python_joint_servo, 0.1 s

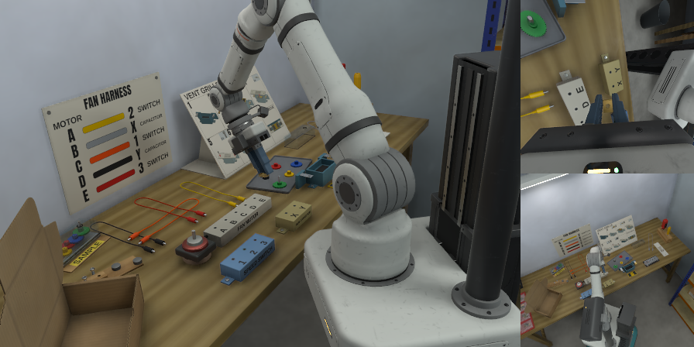R joints 66 36 102 -11 72 79, 200 -409 127, -36 38 -85, -55 65 53, 16. Torso joints 499. Base. Camera 336 719 650, -10 -90 -42, -99 14 -6
arm.servo_j([1.151, 0.635, 1.780, -0.184, 1.260, 1.386])
arm.gripper.move(0.016)
torso.move(0.499)
base.move(0.000, 0.000, 0.000)

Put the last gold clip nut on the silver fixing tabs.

arm.servo_j([1.223, 0.652, 1.776, -0.253, 1.233, 1.715])
arm.gripper.move(0.000)
